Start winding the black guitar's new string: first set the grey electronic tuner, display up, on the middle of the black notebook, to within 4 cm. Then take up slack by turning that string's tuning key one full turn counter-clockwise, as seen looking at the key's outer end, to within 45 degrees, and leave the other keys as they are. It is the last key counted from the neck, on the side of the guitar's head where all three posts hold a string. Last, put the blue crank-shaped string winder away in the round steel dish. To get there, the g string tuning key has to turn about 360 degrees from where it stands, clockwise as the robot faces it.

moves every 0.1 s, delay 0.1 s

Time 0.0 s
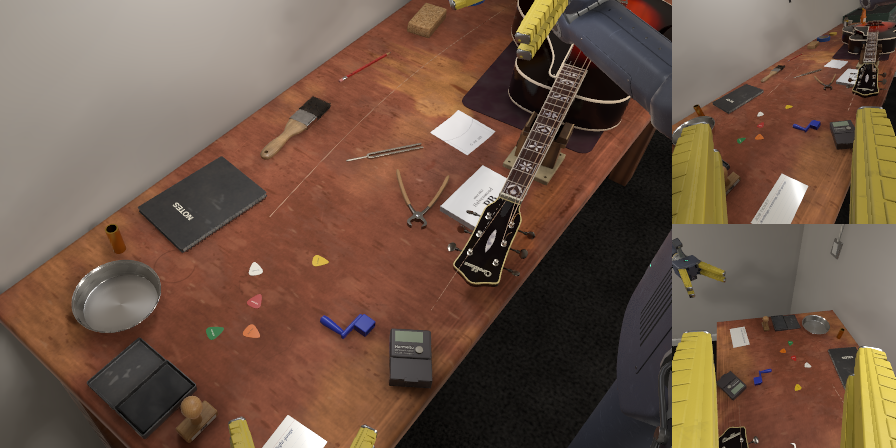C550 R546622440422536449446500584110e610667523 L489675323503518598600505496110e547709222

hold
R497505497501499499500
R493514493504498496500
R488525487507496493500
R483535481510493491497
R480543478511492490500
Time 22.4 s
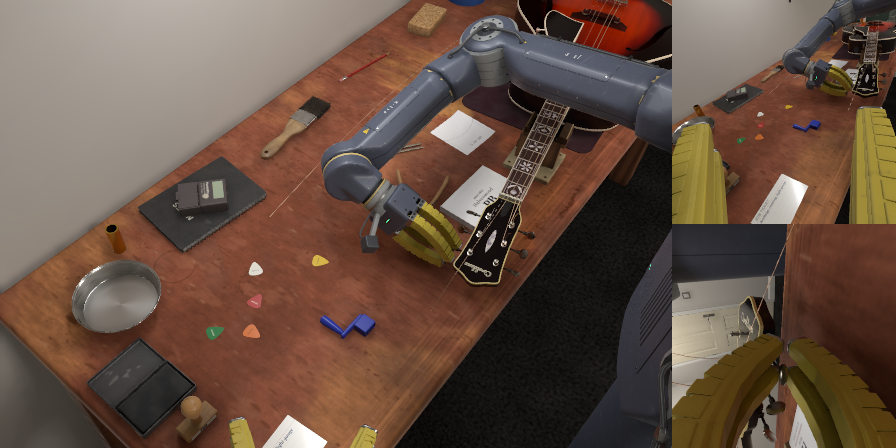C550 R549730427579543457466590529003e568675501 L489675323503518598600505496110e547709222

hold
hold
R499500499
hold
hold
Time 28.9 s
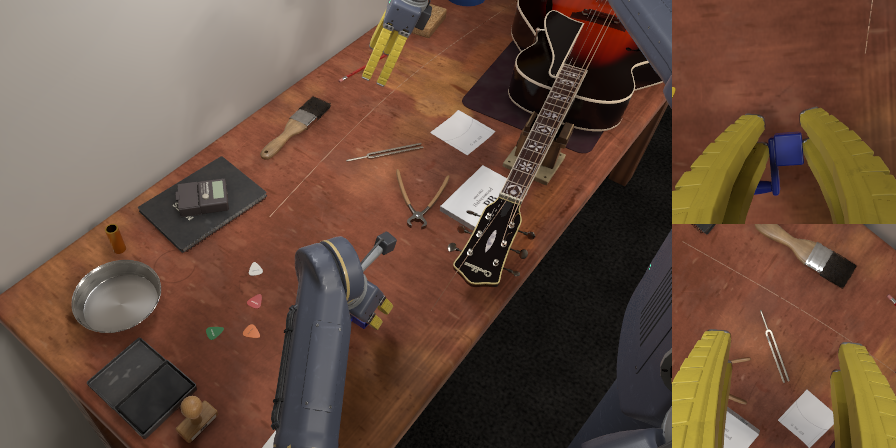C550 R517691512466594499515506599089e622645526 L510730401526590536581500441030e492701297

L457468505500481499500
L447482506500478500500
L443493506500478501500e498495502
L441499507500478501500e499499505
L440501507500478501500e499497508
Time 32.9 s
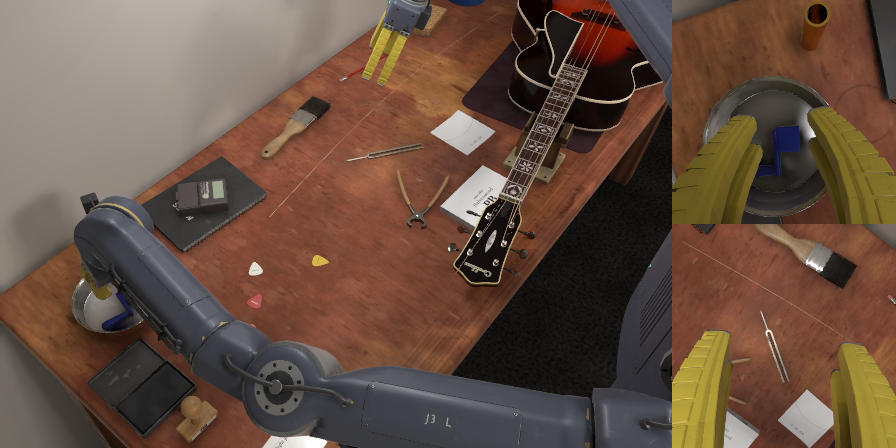C550 R517691512466594499515507599089e622645526 L405724412472590534577500564044e487675335

L526463485500500500536e491498457
L531469481
L533473482500501499533
L527479485
L519486490
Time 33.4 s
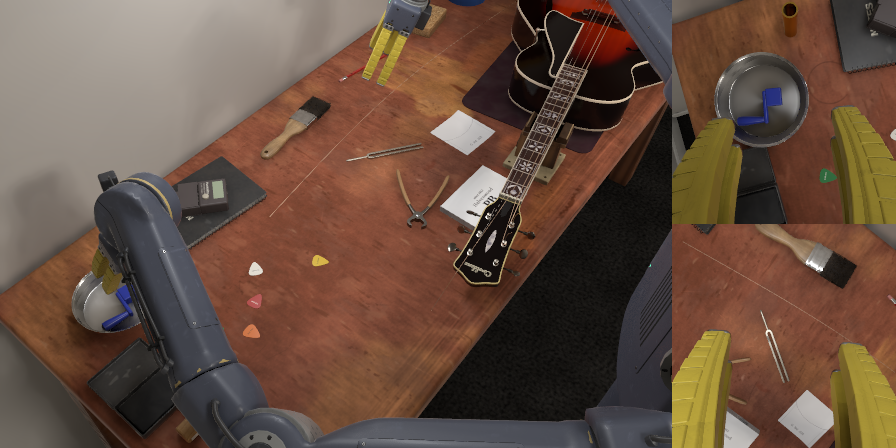C550 R517691512466594499515507599089e622645526 L420706404471589534577501564087e482672314

L510493495
hold
L500500500500500499500
hold
hold
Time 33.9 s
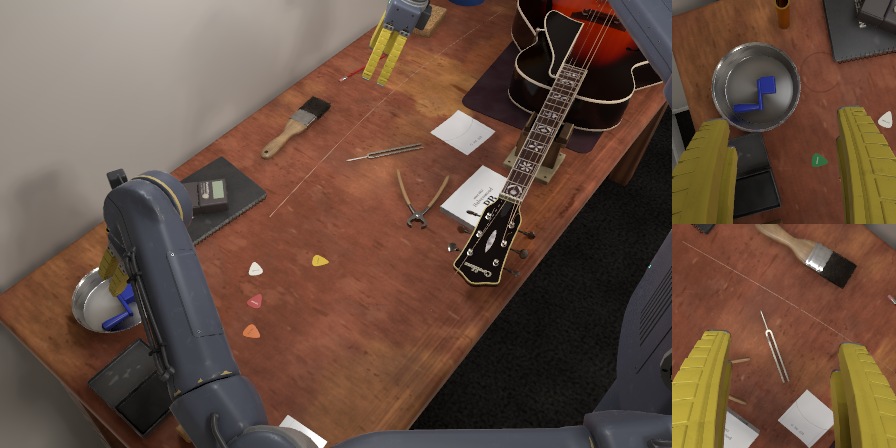C550 R517691512467594499515506599089e622645526 L424703402472590534577500564089e482671308

hold
hold
hold
hold
hold
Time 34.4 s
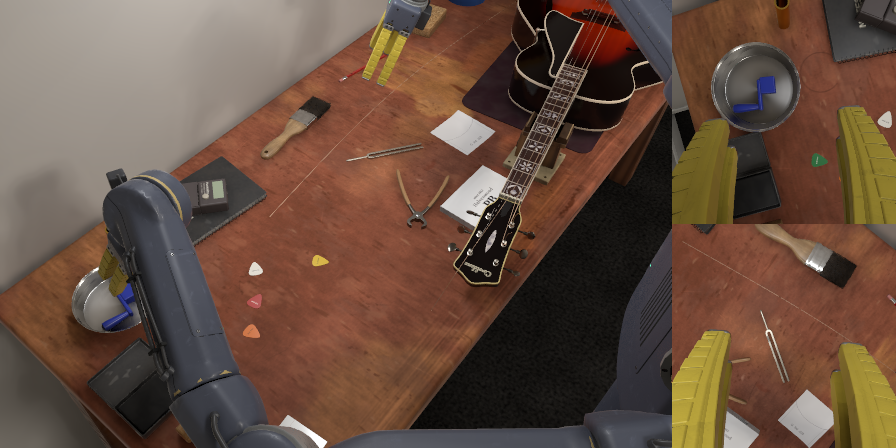C550 R517691512466594499515506599089e622645526 L424703402472590534577500564089e482670309

hold
hold
hold
hold
hold
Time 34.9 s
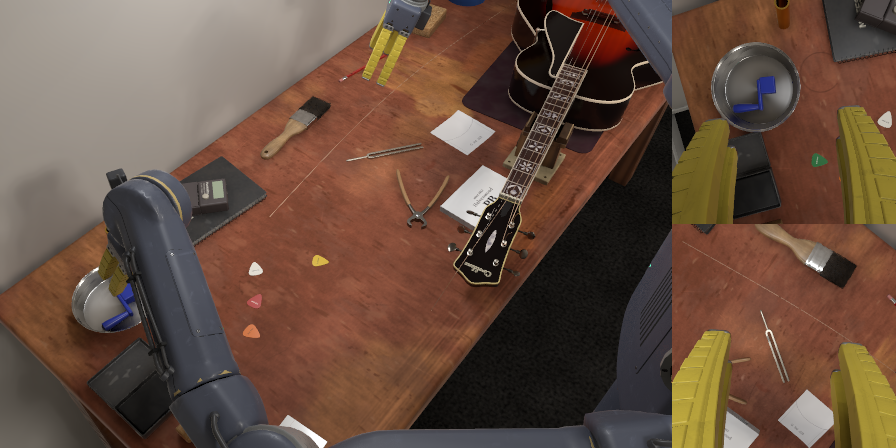C550 R517691512467594499515506599089e622645526 L424703402472590534577500564089e482670309

done
